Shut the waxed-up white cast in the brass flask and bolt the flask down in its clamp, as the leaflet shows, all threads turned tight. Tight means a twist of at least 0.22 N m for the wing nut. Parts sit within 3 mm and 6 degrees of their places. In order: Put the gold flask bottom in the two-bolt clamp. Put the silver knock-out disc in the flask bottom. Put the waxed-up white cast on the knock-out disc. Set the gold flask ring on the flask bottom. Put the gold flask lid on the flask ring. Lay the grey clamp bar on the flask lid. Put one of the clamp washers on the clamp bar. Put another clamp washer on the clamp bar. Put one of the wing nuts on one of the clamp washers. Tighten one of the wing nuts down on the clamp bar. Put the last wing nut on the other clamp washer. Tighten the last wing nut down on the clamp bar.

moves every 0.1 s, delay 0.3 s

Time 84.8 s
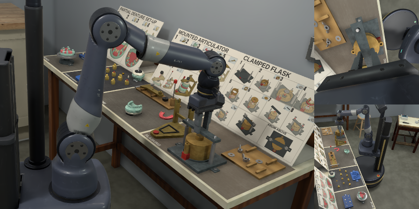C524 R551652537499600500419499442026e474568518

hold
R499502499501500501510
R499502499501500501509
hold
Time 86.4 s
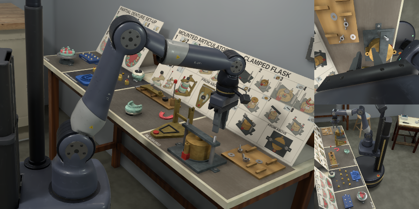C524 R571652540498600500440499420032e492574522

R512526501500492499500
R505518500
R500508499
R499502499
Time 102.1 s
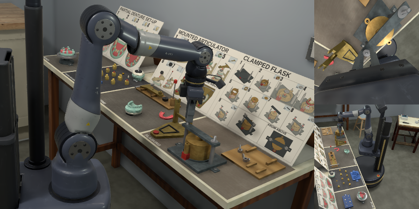C524 R542649550498600500506500400021e468567519

R500503499
hold
hold
R500500499500500500510
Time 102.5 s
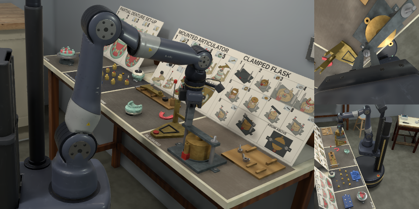C524 R542652550498600500506500400021e469567519

hold
hold
hold
R500499500
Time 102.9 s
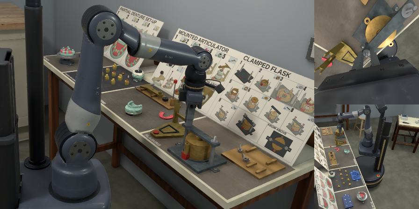C524 R542653550498600500506500400027e469567519

R502494500500501499500
R506490499500502499500
R518491498500502500500
R532495497500503500519
R542501497500503500500
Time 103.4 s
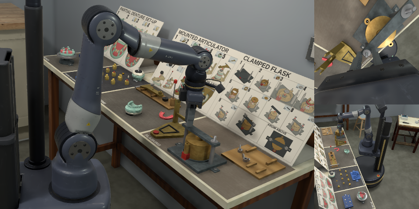C524 R542652550499600500506500400031e469567519

R547505497500503500500
R548508496500503500500
R547510496500503499500
R547512496500503499500
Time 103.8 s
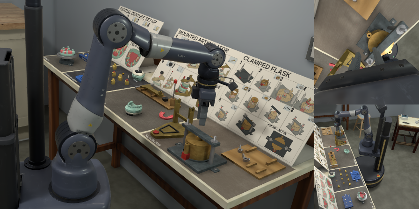C524 R555649550499600500502500400042e479569522

R546514497500503499500
R541517497500503499500
R533520497
R520519499500501499500
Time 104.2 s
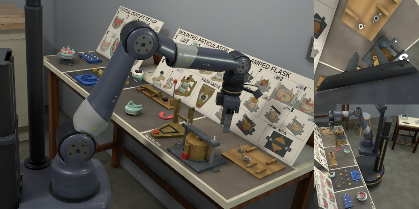C524 R576654550499600500497500400050e498578526

R508515499
R501507499
hold
hold
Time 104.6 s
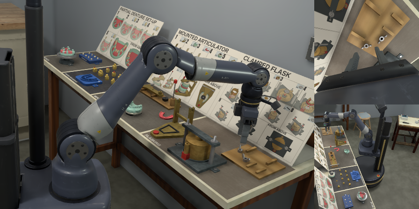C524 R591662550499600500494500400050e511587528

hold
R499502500
R499504499501500501500
R499506499
R499506499
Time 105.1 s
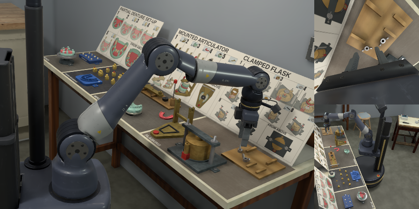C524 R591664549499600500494500400050e512588528

R499507500
R499507499
R499507499
R499506499
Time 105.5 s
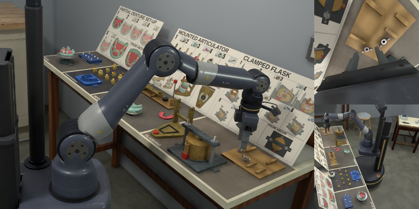C524 R591667549498600501494501400050e512588528

R499506500
R499505500
hold
hold
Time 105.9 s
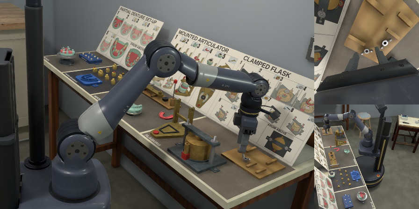C524 R591671549498600501494501400050e513589528

R499499499500500500460
R499499499500500500460
R499499499500500500460
R500499499500500500460
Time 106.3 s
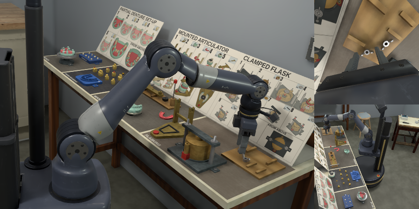C524 R591672549498600501494501400050e513589528

hold
R499497500
R499494500
R499492500
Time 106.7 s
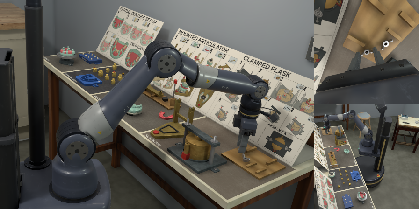C524 R591672549498600500494500400039e514589528

R499492499
R499491499
R499491499
R499492499
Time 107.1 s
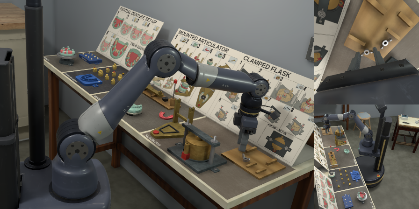C524 R591670549498600500494500400039e513589528

R499492500
R499492500
R499494499
R499496499
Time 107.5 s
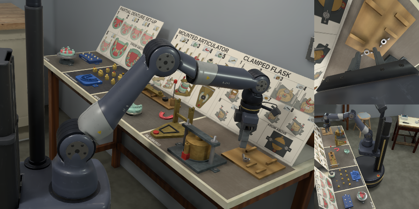C524 R591666549498600500494500400039e512588528

hold
hold
hold
hold
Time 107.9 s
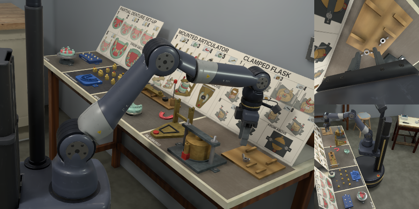C524 R591664549498600500494500400039e512588528

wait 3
R497493498500502500500
R494485495500503499500
R485478488500503499500
R476474482500504500500
R470473476500504500500
R466474473500503500500
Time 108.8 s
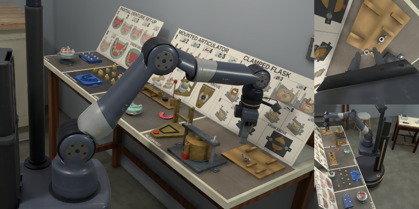C524 R590661549499600500491500400039e510586527

R464475471500503500500
R463477472500504501500
R465481473500504501500
R469486475499503500500
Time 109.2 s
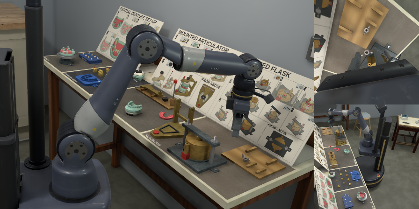C524 R578650538499600501486501401039e497577522

R478496483499502500500
R487504491
R495505496
hold
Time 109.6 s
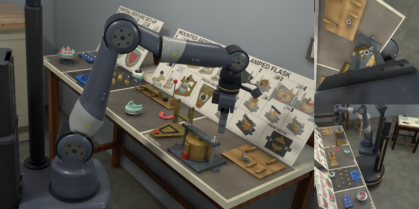C524 R563642525500600501480500402039e480569516

hold
hold
hold
hold
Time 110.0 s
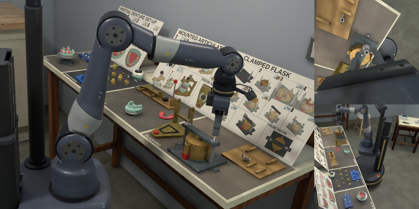C524 R561644524499600500480500402039e479569515

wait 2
R501500500
R501501500500500501500
R500503500
R499504500
R499506500
R500507500
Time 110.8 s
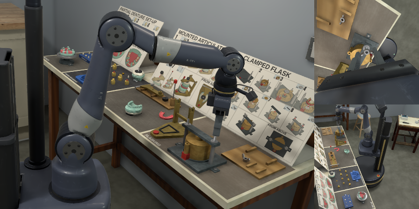C524 R561644524498600500480500402039e480569516

R500507500
R499505500
R499503499
hold
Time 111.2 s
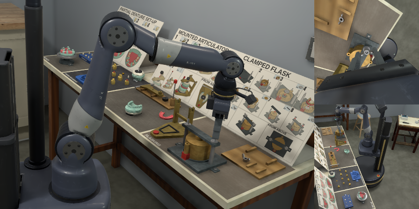C524 R561647524498600500480500402039e481570516

hold
R499500500500523500500
R499500500500542500500
R499500500500530500500
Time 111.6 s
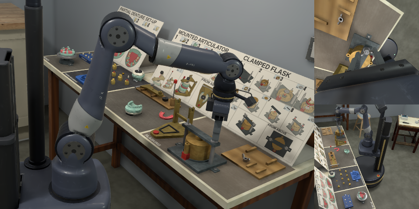C524 R561648524498600500480500402039e481570516

R499500500500511500500
hold
hold
R500500500500500500510
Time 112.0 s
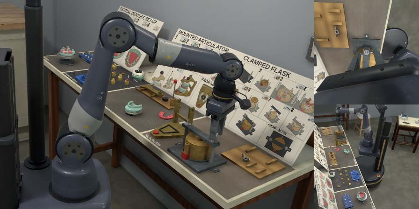C524 R561648524498600500443499418039e481570516

hold
hold
R499499499
R498499500
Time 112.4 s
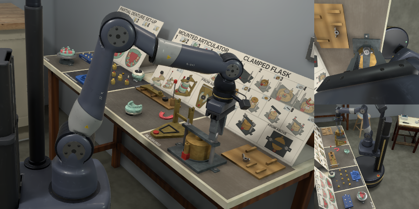C524 R561648524498600500442499418047e481570516

R493499504
R487499507
R486499501
R491499492500499500500
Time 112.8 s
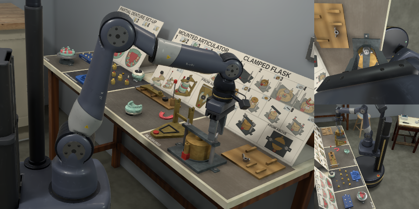C524 R561648524498600500442499418049e480569516

R505499488500493500500
R518500487500486500500
R521501484500483500500
R517501480500483500500
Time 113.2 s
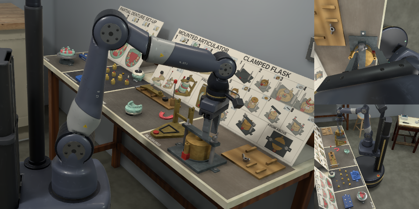C524 R558648523499600500446499416048e477568515

R506500480500483500500
R497499482500483500500
R488499486500483500500
R483500492500483500500
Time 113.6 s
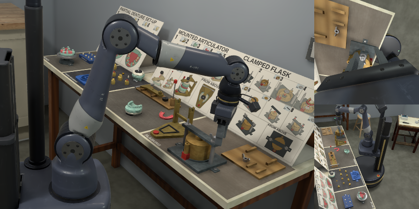C524 R565648517498600501466500406049e483570514

R481500501500483500500
R482499508500483500500
R490499515500482500500
R500500518500482500500
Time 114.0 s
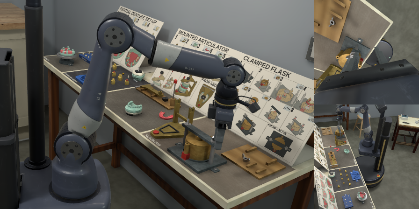C524 R560648512498600501492501400049e480569513

R510500518500483501500
R518500516500483500500
R525500511501483500500
R527500504501483500500
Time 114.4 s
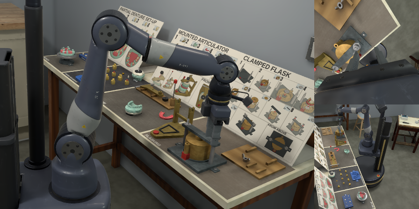C524 R557648518499600500518501402048e476568514

R524501496501483500500
R517500489500483499500
R507500484500483499500
R498500481500483499500
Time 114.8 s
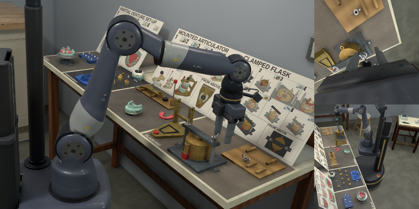C524 R568648522498600501543502410049e485571515

R489500484500483500500
R483499489500483500500
R482499497500483500500
R484499506500483500500
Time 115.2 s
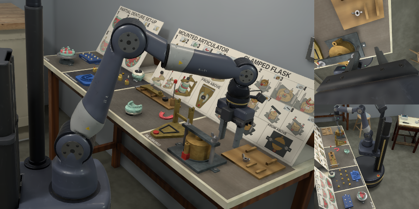C524 R570649516498600501565502424049e489572514

R489499516500483500500
R495499522500483500500
R504500525500482500500
R512500525500482501500
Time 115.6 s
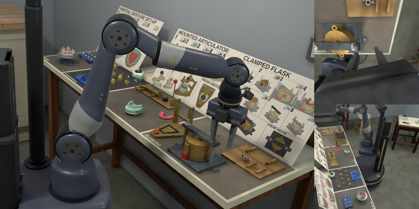C524 R564649516499600501582502443048e483570513

R517500520500483500500
R519500511501484500500
R518500500501483500500
R515500491500483500500
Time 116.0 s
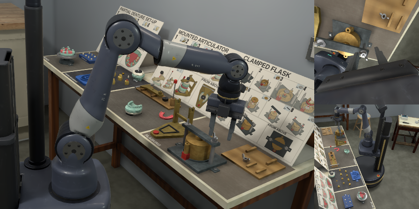C524 R566649526498600500594502467049e484571516

R508500484500483499500
R501500481501483499500
R493500482500483499500
R487500486500483500500
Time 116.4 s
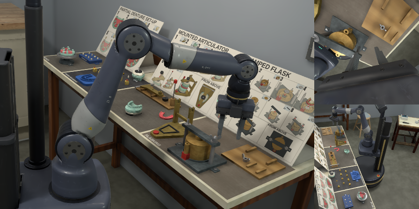C524 R573649525498600500600502496049e492574517

R482499497500483500500
R480499506500483500500
R482499516499483500500
R485499523500483500500
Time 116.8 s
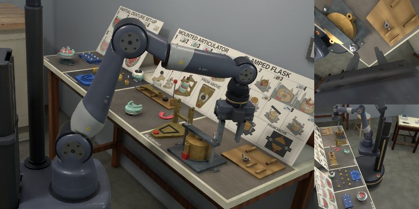C524 R570649520498600501598501518048e489573515

R492499527500483501500
R500499525500483500500
R509500518501483500500
R514500510501483500500
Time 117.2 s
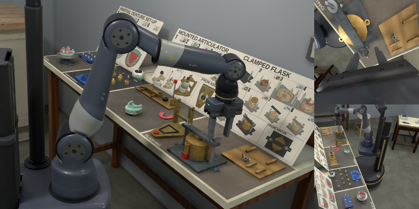C524 R563649527499600501590501543049e483570516

R517500501500483500500
R516500493500483500500
R511500485501483500500
R505500481501483499500
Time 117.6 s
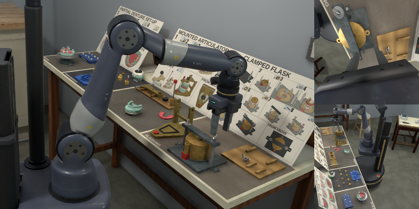C524 R567649534498600500576501565049e486571519

R495500482500483499500
R486500487500483500500
R478500494500482500500
R474499501500482500500
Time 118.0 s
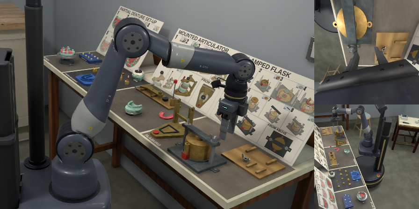C524 R571649528498600501557500582048e490573518

R474499508500483500500
R477499513500485500500
R486499510500490500500
hold
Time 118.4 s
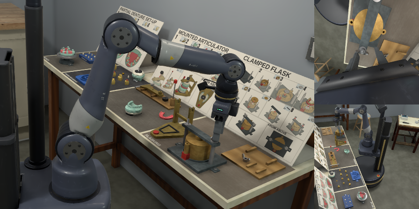C524 R562649527498600501533500594049e483570516

R499500500500500501500
hold
R501500498
R507500488
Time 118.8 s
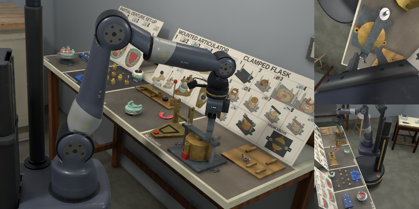C524 R557649530499600501521500598049e477569517

R513499479
R510499484
hold
hold
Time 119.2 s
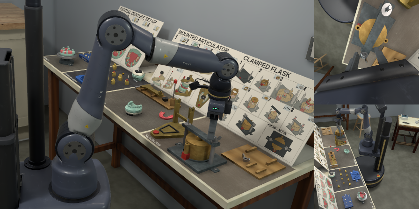C524 R559649526498600501522500598049e479569516

hold
R500502500500500499483
R500504500
R500505500
